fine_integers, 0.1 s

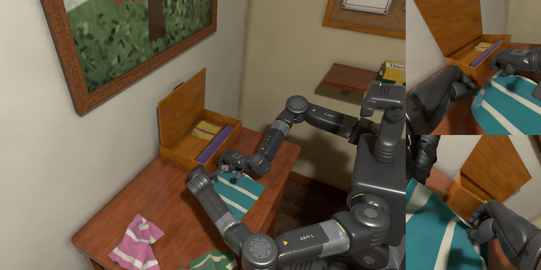R 612 -7 23, 40 -12 -91, 87 -26 42, 13, tips 15 33 124, 21 61 125, 4 61 125, -13 62 122, -28 64 109. L 615 137 75, -14 -45 -88, -80 58 -17, 0, tips 10 -43 125, 19 -47 124, 3 -50 128, -12 -47 122, -28 -49 109. Camera 237 894 982, 37 -69 -62, -88 -47 0
61173,-693,2289,22241,16597,3610,1319,1543,3265,12388,2106,6088,12523,390,6080,12506,-1270,6151,12174,-2784,6404,10901,61455,13693,7529,12092,-24877,5033,0,992,-4338,12464,1887,-4713,12443,328,-5026,12750,-1219,-4703,12190,-2757,-4872,10934

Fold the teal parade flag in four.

60902,-1529,2262,22368,16401,3547,1373,1548,3303,12411,2104,6067,12515,390,6106,12513,-1268,6158,12172,-2777,6411,10899,61446,13694,7534,12090,-24867,5039,23,1774,-6780,11461,1958,-3512,11862,466,-4061,12236,-1219,-4697,12190,-2705,-4895,10923
